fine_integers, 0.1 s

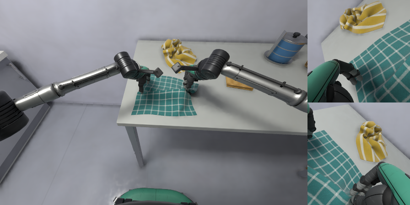R 554 -119 64, 1 3 -100, 100 9 1, 0, tips 15 41 125, 24 51 126, 6 49 126, -10 43 56, -22 42 51. L 575 74 35, 2 -1 -100, -98 20 -2, 52, tips 15 -14 124, 24 -80 126, 6 -81 126, -10 -40 66, -22 -39 60. Base. Head 3 46. Camera 124 4 490, 62 4 -79, 5 -100 -1
55364,-11885,6435,-21158,-23048,-404,0,1459,4072,12504,2413,5080,12583,613,4908,12555,-1010,4316,5592,-2200,4197,5085,57496,7448,3507,-19838,24272,-242,5198,1476,-1356,12422,2387,-8038,12560,579,-8068,12562,-956,-4048,6560,-2159,-3904,5987,0,0,0,531,8019

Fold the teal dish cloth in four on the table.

55364,-11893,6434,-21158,-23050,-405,0,1673,6076,11739,2123,4106,12199,532,4090,12097,-1028,4341,5583,-2143,4124,5113,57507,7444,3336,-19834,24268,-246,5197,1479,-1370,12505,2384,-8045,12557,575,-8086,12532,-957,-4052,6560,-2145,-3905,5999,3,-2,0,539,8009
